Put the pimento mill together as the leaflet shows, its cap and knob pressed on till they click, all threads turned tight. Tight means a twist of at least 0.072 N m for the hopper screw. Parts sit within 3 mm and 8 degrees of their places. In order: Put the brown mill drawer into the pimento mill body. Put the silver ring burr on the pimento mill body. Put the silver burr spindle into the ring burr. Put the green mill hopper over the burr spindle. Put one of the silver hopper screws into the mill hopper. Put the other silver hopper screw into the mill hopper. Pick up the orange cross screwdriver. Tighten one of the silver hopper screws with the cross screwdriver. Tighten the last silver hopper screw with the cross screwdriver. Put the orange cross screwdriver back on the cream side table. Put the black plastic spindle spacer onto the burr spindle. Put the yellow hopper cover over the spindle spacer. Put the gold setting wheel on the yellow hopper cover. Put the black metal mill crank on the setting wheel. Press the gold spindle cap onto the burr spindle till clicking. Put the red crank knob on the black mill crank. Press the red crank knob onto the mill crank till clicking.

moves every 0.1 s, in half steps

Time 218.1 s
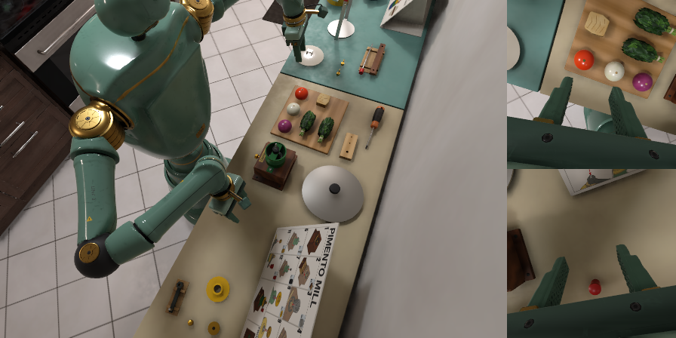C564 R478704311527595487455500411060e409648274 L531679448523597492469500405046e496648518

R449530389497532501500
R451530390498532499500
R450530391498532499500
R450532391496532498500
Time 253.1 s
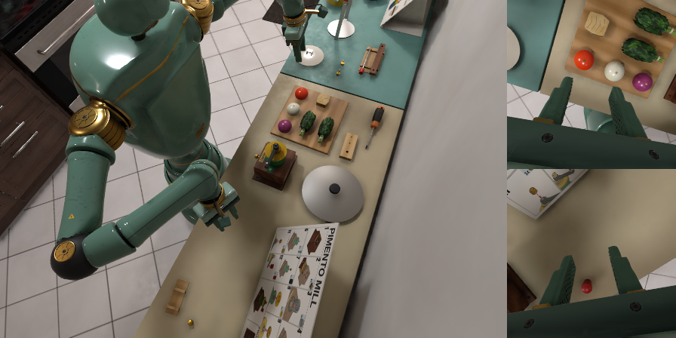C564 R469697301517596478425499434042e402641273 L531679448523597492469500405046e496647518

R442534390496520498500
R442536390496520498500
R442536392496520498500
R442538392496520498500
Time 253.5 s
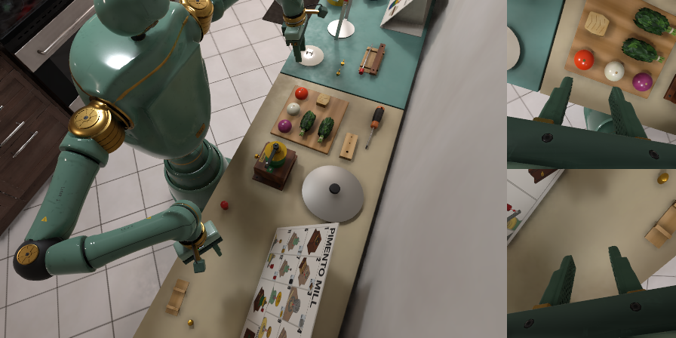C564 R457705277515595474416499446042e380645273 L531679448523597492469500405046e496647518

R442538392496520498500
R442540394495518497500
R443542395495518497500
R446544399496518496500
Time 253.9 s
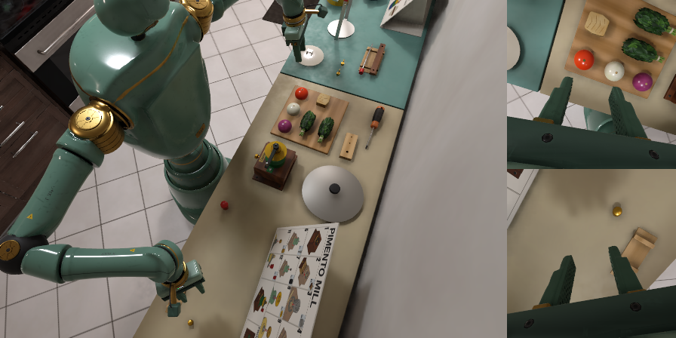C564 R444714254513595470409499458042e368646276 L531679448523597492469500405046e496647518

R451546406497518496500
R466546429496512498500
R483542458496506498500
R497524483498502499500
